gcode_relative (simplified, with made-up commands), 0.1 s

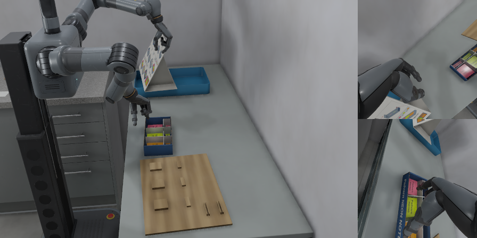R 388 -13 110, 14 -30 -94, 58 80 -16, 71, tips 17 -13 122, 29 105 124, 6 44 75, -13 40 67. L 496 289 355, -35 -1 -94, -93 12 34, 10, tips 17 -28 124, 25 -65 125, 6 -44 75, -13 -40 67. Base. Camera 454 -1511 909, 6 88 -47, 100 -9 -3

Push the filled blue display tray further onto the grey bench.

T1 G91 G1 X-2.9 Y-1.2 Z-1.3 A0.9 B-2.6 C5.4 S70.4
T2 G91 G1 X10.6 Y14.0 Z13.8 A1.1 B1.3 C4.0 S9.9
